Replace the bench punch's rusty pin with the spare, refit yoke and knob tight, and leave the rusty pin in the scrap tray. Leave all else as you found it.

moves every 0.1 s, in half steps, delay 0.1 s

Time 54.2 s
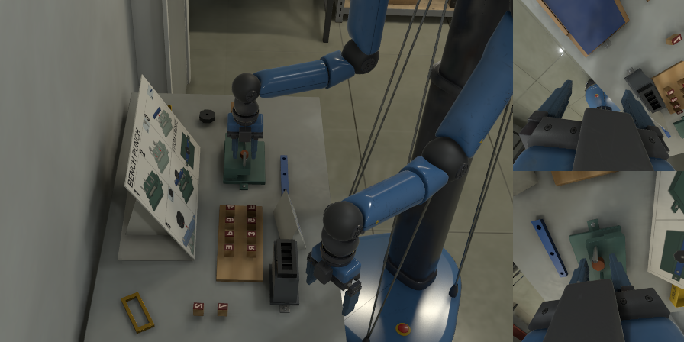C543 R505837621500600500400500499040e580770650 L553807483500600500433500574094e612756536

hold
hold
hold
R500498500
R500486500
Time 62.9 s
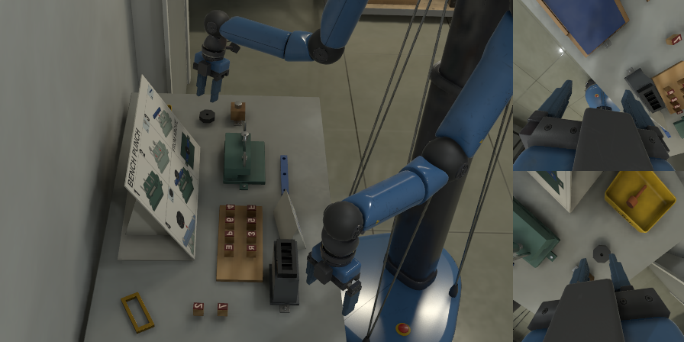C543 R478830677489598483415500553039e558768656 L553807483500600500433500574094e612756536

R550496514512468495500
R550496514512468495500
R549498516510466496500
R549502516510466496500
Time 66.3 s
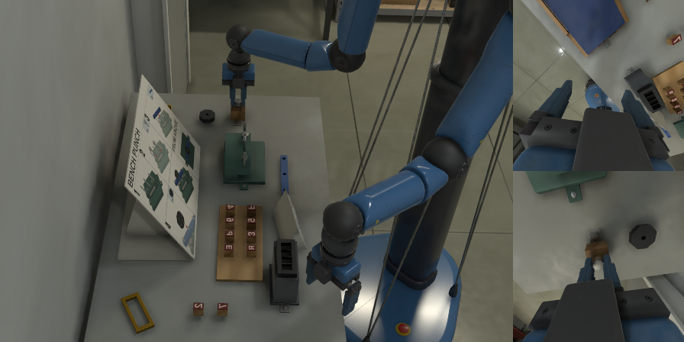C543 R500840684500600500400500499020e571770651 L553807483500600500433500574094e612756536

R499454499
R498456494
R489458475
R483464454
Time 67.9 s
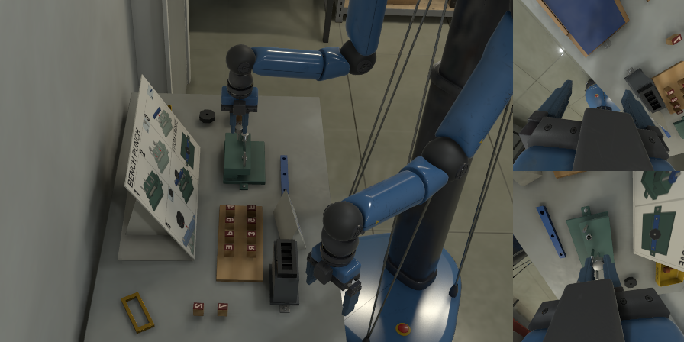C543 R502820626500600501400500499020e578770649 L553807483500600500433500574094e612756536

R514528482
R503522495
hold
hold
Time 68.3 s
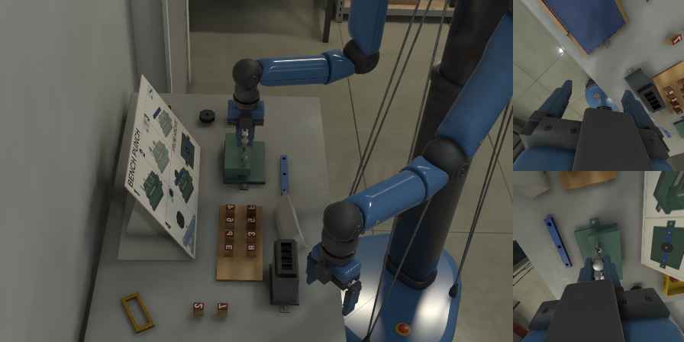C543 R505826621500600500400500499020e580770650 L553807483500600500433500574094e612756536

R500500500
hold
hold
R501502501
R501506501
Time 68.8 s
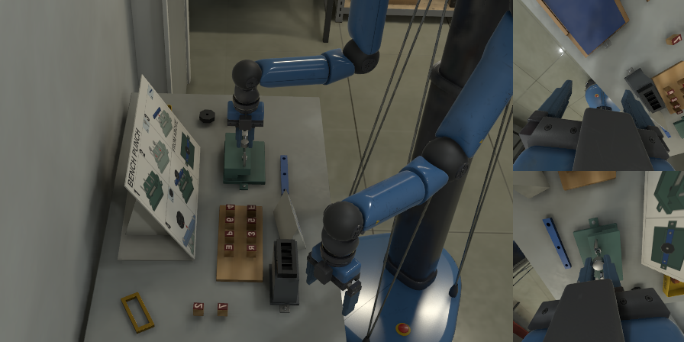C543 R505826621500600500400500499020e580770650 L553807483500600500433500574094e612756536

R501508501
R500508500
R500508500
R500508500
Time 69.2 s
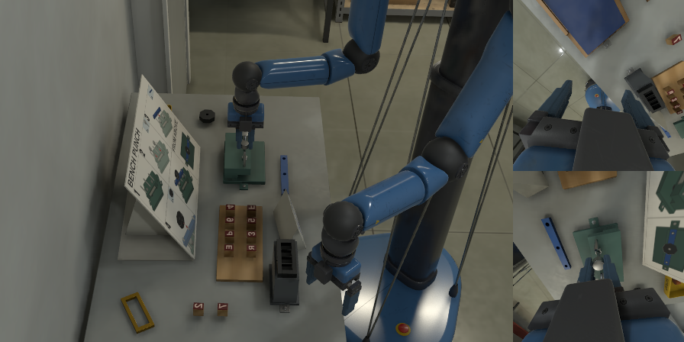C543 R506828621500600500400500499020e580770650 L553807483500600500433500574094e612756536

R500506500
hold
hold
R500506500
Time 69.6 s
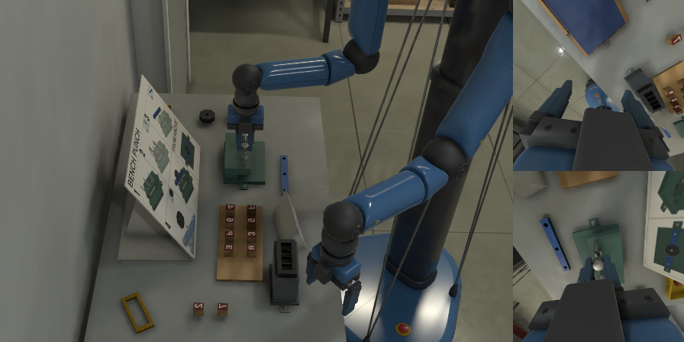C543 R505830621500600500400500499020e580770650 L553807483500600500433500574094e612756536

R500516500
R500518500
R501518501
R500518500
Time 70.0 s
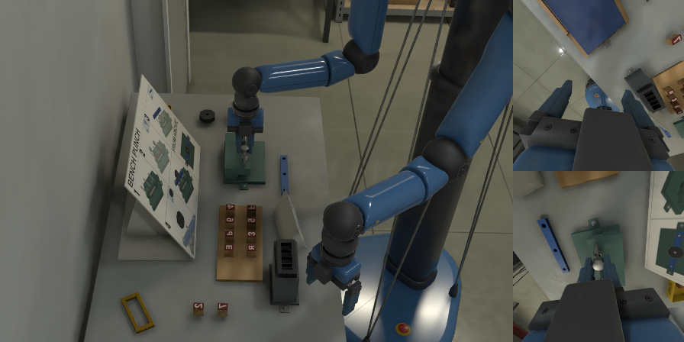C543 R505832621500600500400500499020e580770650 L553807483500600500433500574094e612756536

R500518500
R500514500
R500510500
hold
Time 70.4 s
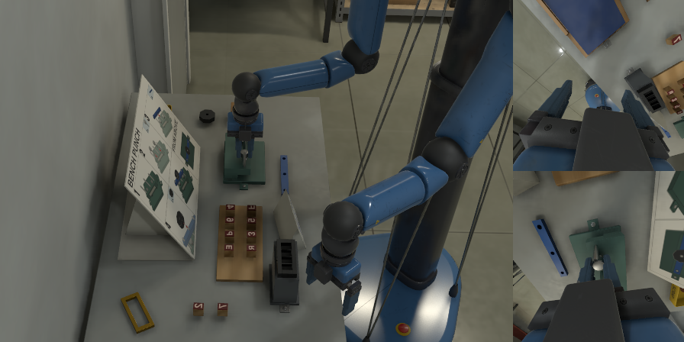C543 R505836621500600500400500499020e580770650 L553807483500600500433500574094e612756536

hold
R500502500500500500524
hold
hold
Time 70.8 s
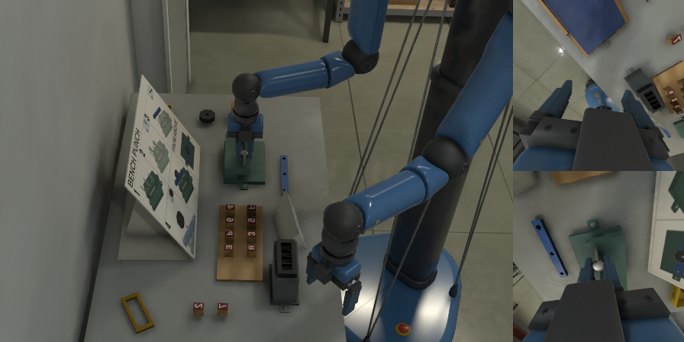C543 R505837621500600500400500499020e580770650 L553807483500600500433500574094e612756536

hold
hold
R501498501
R501490501
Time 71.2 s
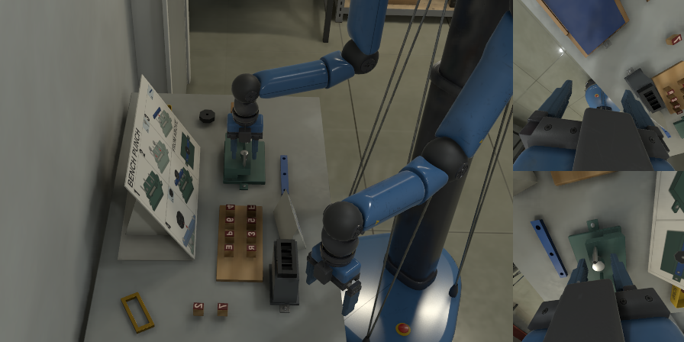C543 R505837621500600500400500499044e580770650 L553807483500600500433500574094e612756536

R500478500
R500466500
R503454500
R510454499
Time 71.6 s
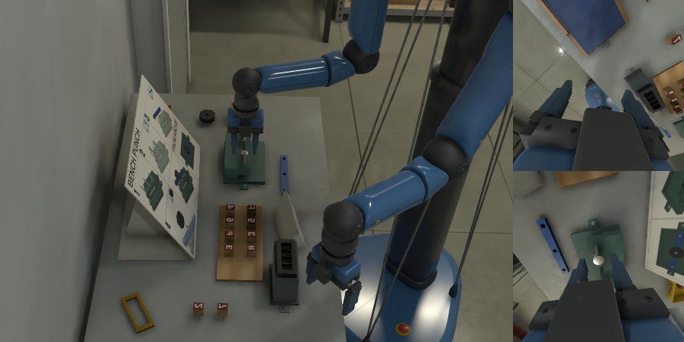C543 R506831621500600500400500499044e580770650 L553807483500600500433500574094e612756536

R523462498
R538478498
R557502495
R571524496
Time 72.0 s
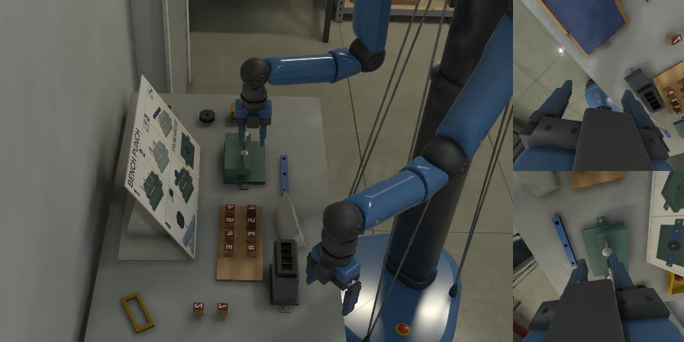C543 R512825621500600500400500499044e584770652 L552807483500600500433500574094e612756536

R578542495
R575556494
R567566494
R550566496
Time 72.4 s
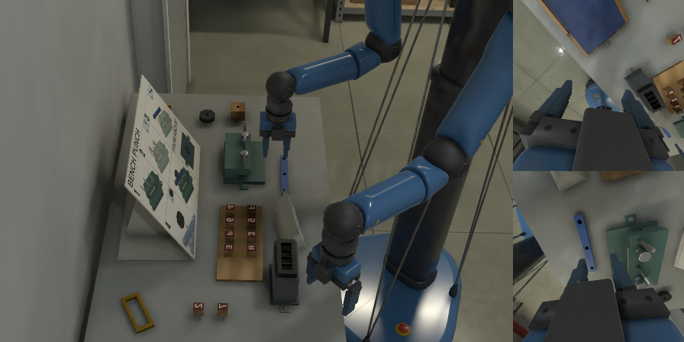C543 R529835620500600500400500499044e596767660 L553807483500600500433500574094e612756536

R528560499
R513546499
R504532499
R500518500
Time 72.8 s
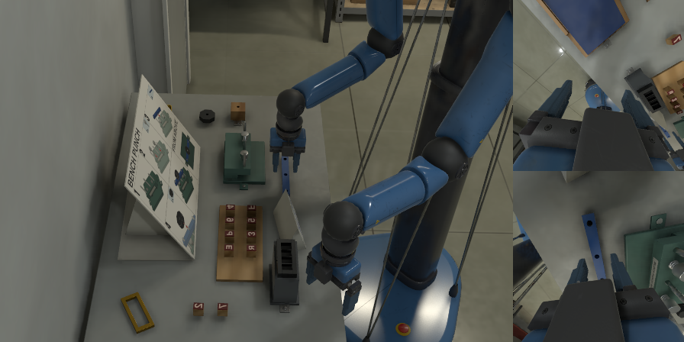C543 R534847619500600500400500499044e597766663 L553807483500600500433500574094e612756536

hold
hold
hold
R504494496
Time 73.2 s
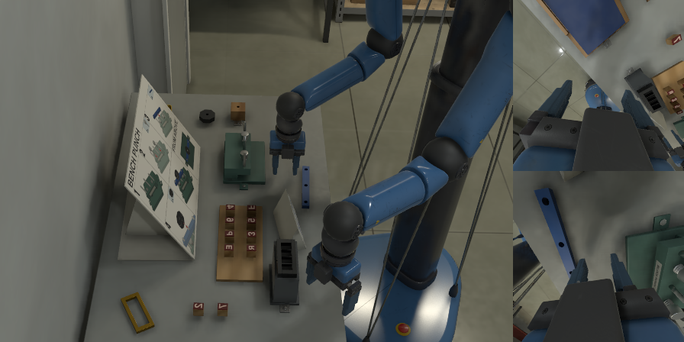C543 R534849619500600500400500499044e597767663 L553807483500600500433500574094e612756536

R512490492500502500500
R516492488
R518498487500502500500
R515504490
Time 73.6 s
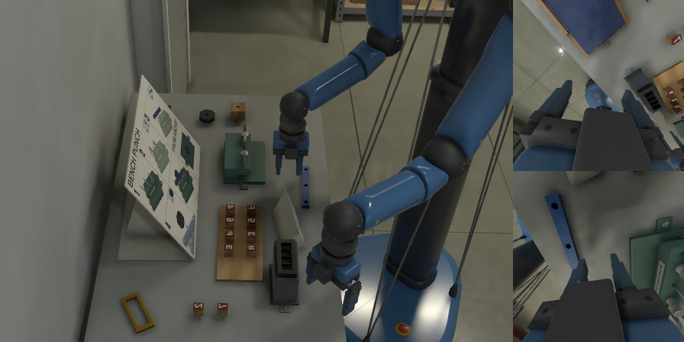C543 R537847617500600500400500500044e597766665 L553807483500600500433500574094e612756536

R509508495500502500500
R503506497
hold
hold
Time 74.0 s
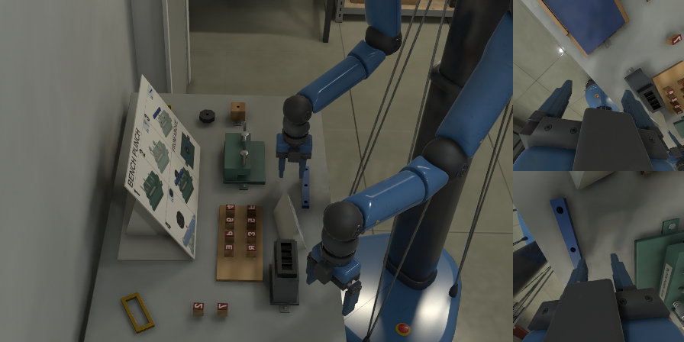C543 R539849616500600500400500501044e596766666 L553807483500600500433500574094e612756536

hold
R507494496
R516490488500502500500
R528492480500504500500
R536498474
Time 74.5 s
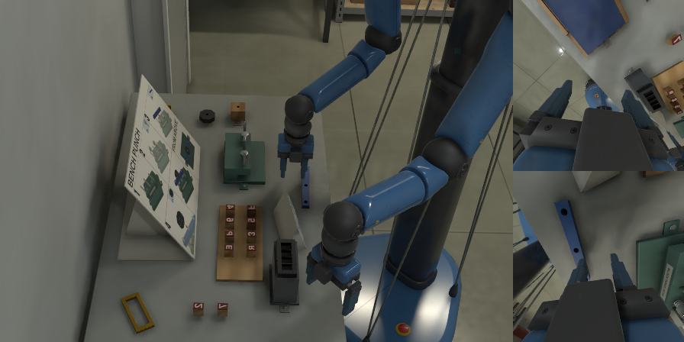C543 R540848615500600500400500502044e596766667 L553807483500600500433500574094e612756536

R534502475500502500500
R528502480499504499500
R521504487
R512508492
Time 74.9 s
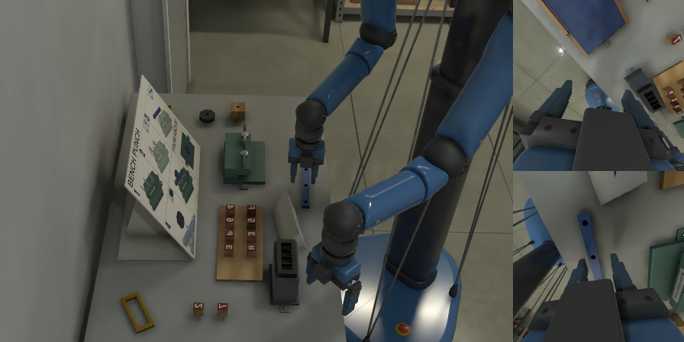C543 R547848609500600500400500505044e593766671 L553807483500600500433500574094e612756536

hold
R501500499
hold
hold
R500510500
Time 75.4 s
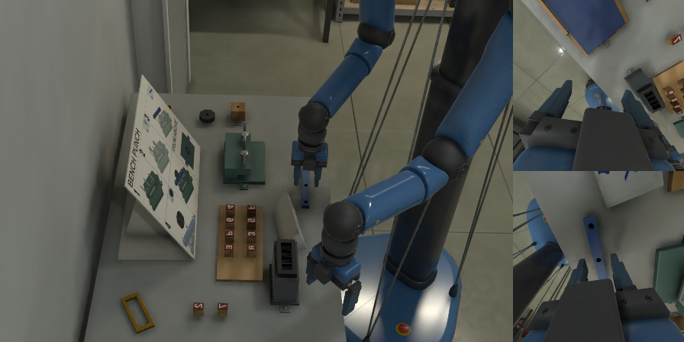C543 R549849608500600500400500505044e592766671 L553807483500600500433500574094e612756536

R501522501
R501522501
R500514500
R500508500
